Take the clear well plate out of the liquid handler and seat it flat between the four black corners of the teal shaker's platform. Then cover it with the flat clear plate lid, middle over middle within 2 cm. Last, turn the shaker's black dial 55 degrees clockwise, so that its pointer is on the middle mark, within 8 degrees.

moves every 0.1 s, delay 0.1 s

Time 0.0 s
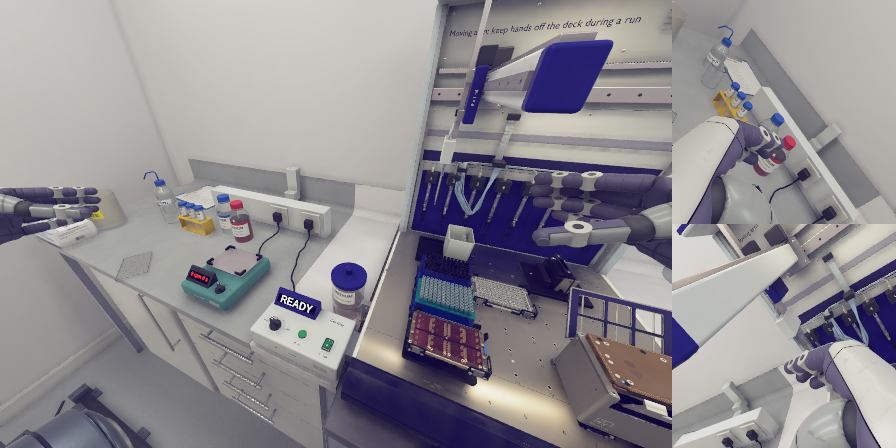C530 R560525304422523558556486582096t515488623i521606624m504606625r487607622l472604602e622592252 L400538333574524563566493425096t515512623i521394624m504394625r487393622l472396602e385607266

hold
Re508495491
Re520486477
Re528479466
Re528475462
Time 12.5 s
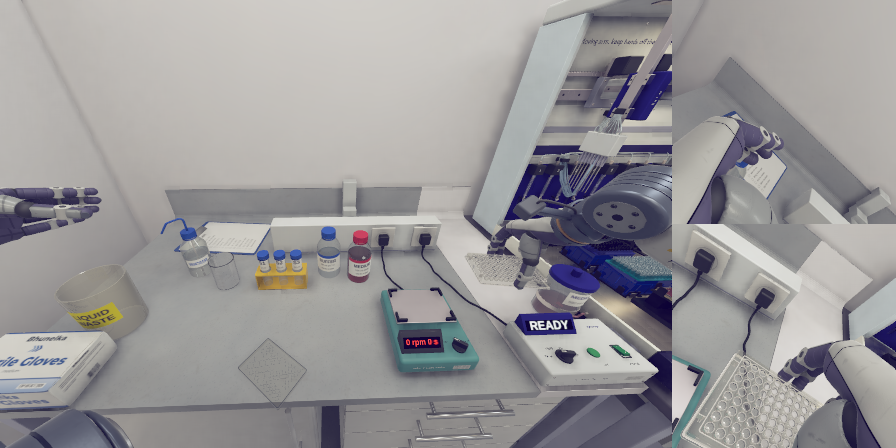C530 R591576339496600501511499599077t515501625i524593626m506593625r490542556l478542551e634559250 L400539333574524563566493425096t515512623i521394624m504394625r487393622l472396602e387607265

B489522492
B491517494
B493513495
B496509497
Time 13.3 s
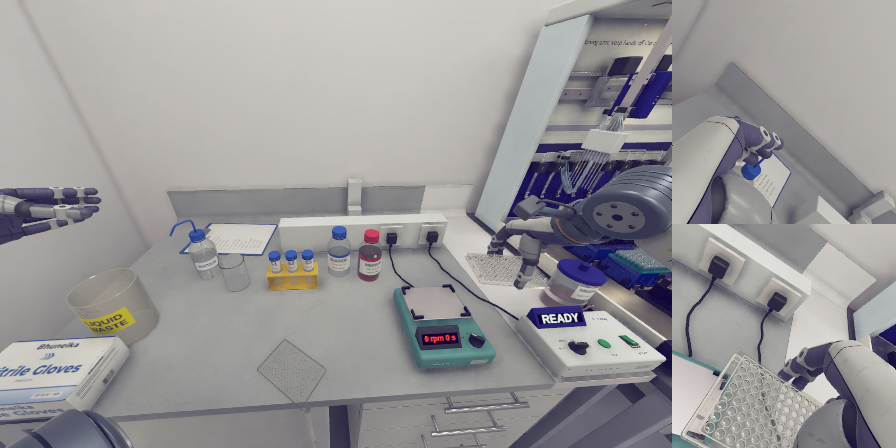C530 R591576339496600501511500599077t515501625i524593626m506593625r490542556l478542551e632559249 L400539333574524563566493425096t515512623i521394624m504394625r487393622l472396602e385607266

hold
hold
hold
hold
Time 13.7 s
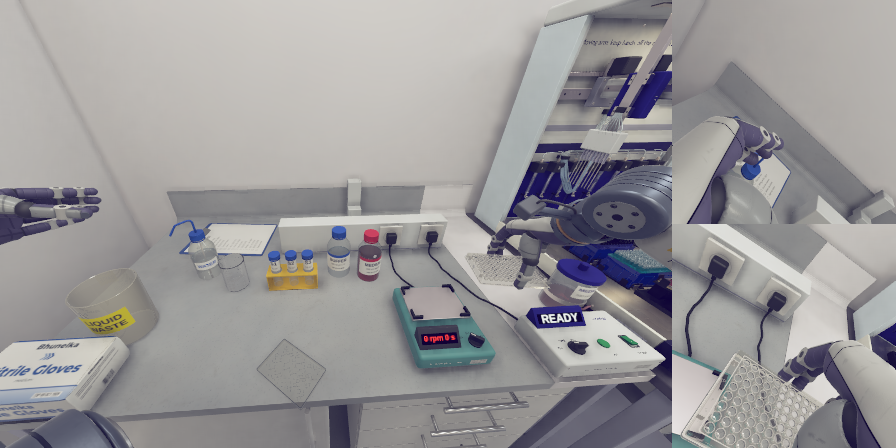C530 R591576339496600501511500599077t515501625i524593626m506593625r490542556l478542551e632559249 L400539333574524563566493425096t515512623i521394624m504394625r487393622l472396602e385607265

hold
R490510503500498500500
R479521506500496500500
R466532511500494500500t502516500m500491500r500501500
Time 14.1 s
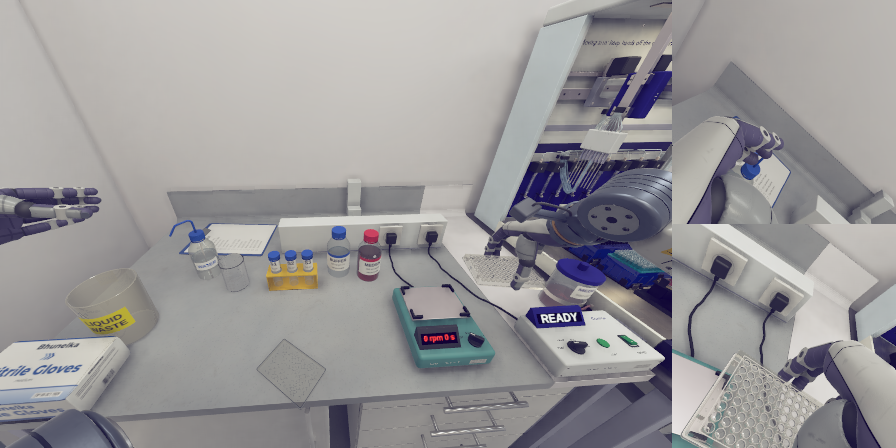C530 R588580340496600501508500600077t515501625i524593626m506593625r490542556l478542551e631561251 L400539333574524563566493425096t515512623i521394624m504394625r487393622l472396602e385607266

R459534515500492500500
R454535518499491500500
R456534520500492500500
R468536515500494501500
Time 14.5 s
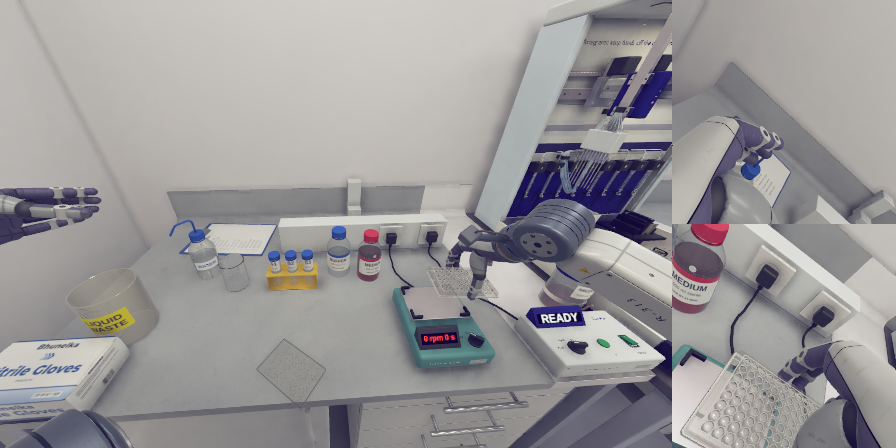C530 R571594347496600499497500600077t516501625i524593626m506593625r490543556l478542551e625567260 L400539333574524563566493425096t515512623i521394624m504394625r487393622l472396602e385607266

R482538510500496501500t499516501
R494531504
R498520501
R500509500
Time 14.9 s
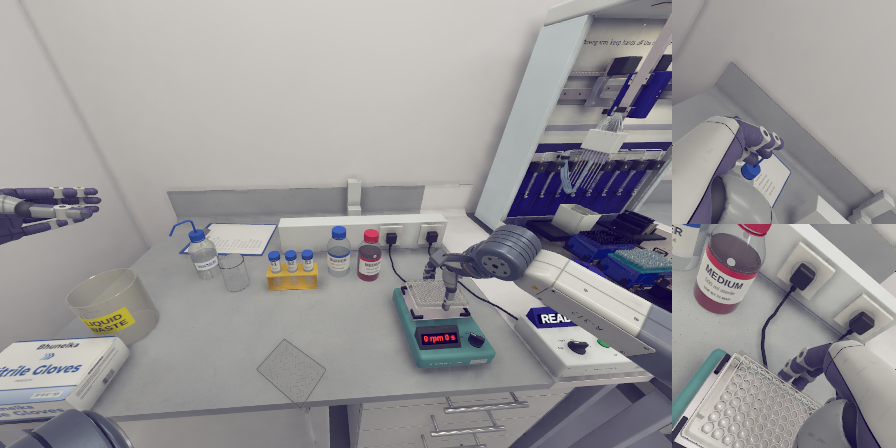C530 R566606349495600499494501600077t515501625i524593626m506592625r490543556l478542551e622572262 L400539333574524563566493425096t515512623i521394624m504394625r487393622l472396602e385607266

R500503499
hold
hold
hold
R500501501500499499500
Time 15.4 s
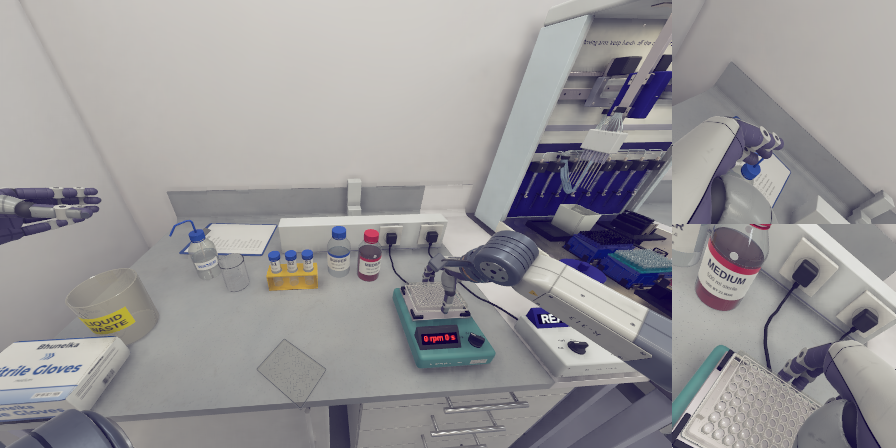C530 R566607349495600499494500600077t515501625i524593626m506592625r490543556l478542551e622574262 L400539333574524563566493425096t515512623i521394624m504394625r487393622l472396602e385607266

R500502501
R500503501
R500504501501500499500
R500504501
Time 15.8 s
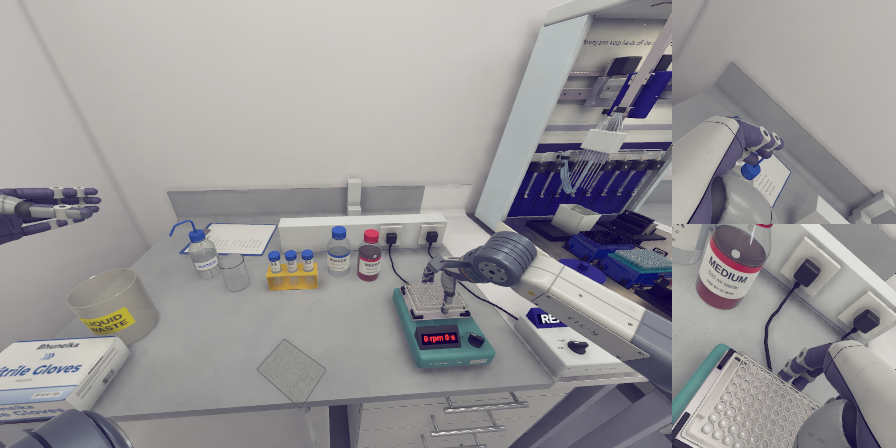C530 R566608349496600500493500600077t515501625i524593626m506592625r490543556l478542551e622574262 L400539333574524563566493425096t515512623i521394624m504394625r487393622l472396602e385607266

R500504500
R500505500
R500507500
R500506500
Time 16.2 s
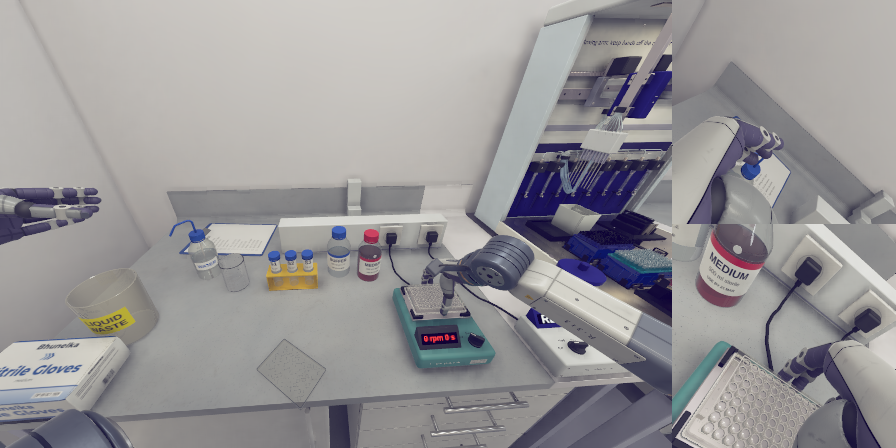C530 R566610350497600500493500600077t515501625i524593626m506592625r490543556l478542551e622575262 L400539333574524563566493425096t515512623i521394624m504394625r487393622l472396602e385607266

R500505500
hold
hold
hold
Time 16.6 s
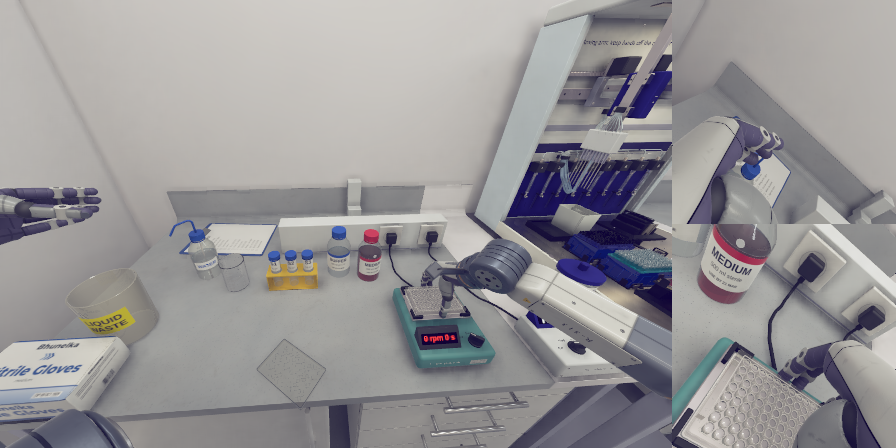C530 R566612350497600500493500600077t515501625i524593626m506592625r490543556l478542551e622576262 L400539333574524563566493425096t515512623i521394624m504394625r487393622l472396602e385607266

Rt500512500i500495500m500494500
Rt500504500i500498500m500498500
Rt500499500i500501500m500501500
Rt500497500i500503500m500503500
Rt500495501i500505501m500505500
Rt500491499i499505501m500511500r500499502l501498504
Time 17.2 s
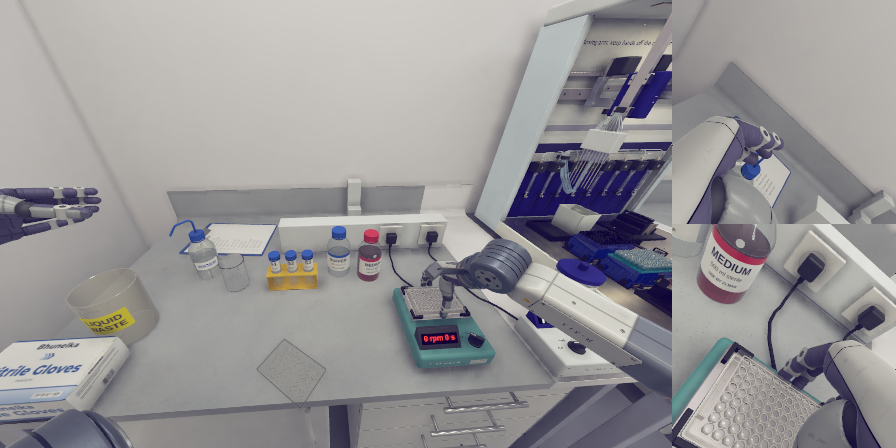C530 R566612350497600500493500600082t515498625i524595626m506595625r490543556l478542551e622575261 L400539333574524563566493425096t515512623i521394624m504394625r487393622l472396602e385607266

Rt500494499i500506499m500508500r500498506l500499503
Rr500499504l501498506
R500499500t500499500r500499503
R500492500i500504499r500498504l500500503
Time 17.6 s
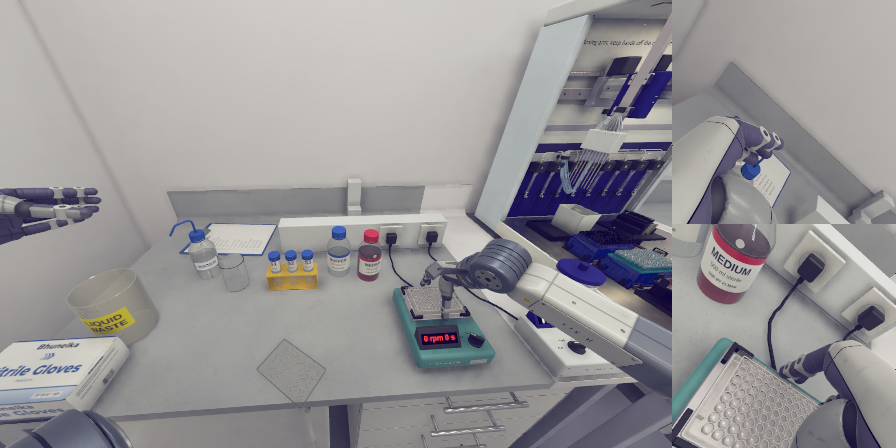C530 R566612350497600500493500600095t515491624i524598627m506603626r490541561l478540555e622575262 L400539333574524563566493425096t515512623i521394624m504394625r487393622l472396602e385607266

R500483500l500500502
R500473500l500500502
R500468499i500502499r500500502
R500471500r500501501
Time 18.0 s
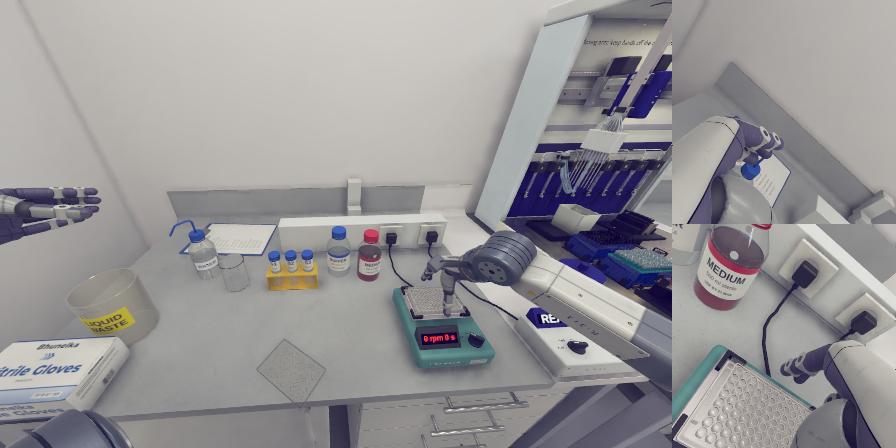C530 R566604350497600500493500600096t515491624i524602625m506603626r490539564l478539558e622571263 L400539333574524563566493425096t515512623i521394624m504394625r487393622l472396602e385607266

R500479500r500501501l501500501
R500490500r500501501
hold
hold
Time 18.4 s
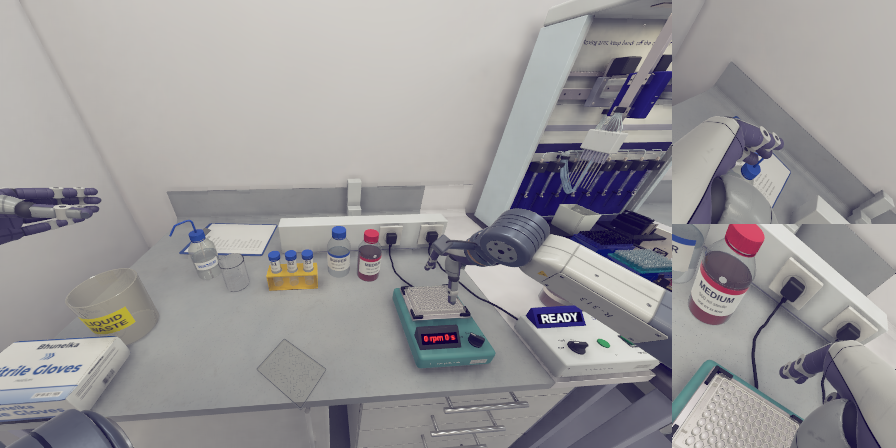C530 R566597350497600500493500600096t515490624i523599626m506603625r490540566l479539559e622568263 L400539333574524563566493425096t515512623i521394624m504394625r487393622l472396602e385607266

hold
R500500500i499505499m500493500
Rt500499500i496506498m499471494
Rt500498500i494506498m499448473
Rt500498499i493503498m500451456
